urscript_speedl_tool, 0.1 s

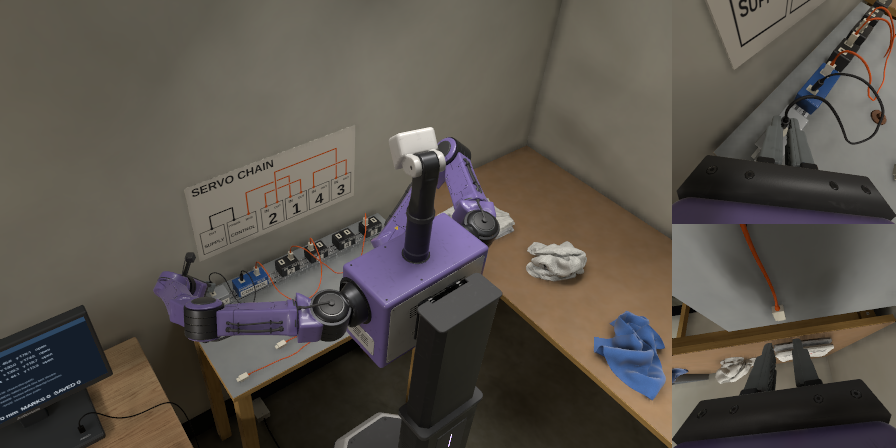R 277 1478 1469, 60 67 44, -59 0 81, 26. L -402 1443 1292, 32 71 63, 89 0 -45, 11. Base. Camera 1550, 0 67 74, 100 0 0

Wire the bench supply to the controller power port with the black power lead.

speedl(in_tool([0.000, 0.000, 0.000, 0.00, 0.00, 0.00]), a=5) # right
rq_move(185) # right
speedl(in_tool([-0.014, 0.000, 0.016, 0.00, 0.00, 0.00]), a=5) # left
rq_move(255) # left
set_base([0.000, 0.000, 0.00])
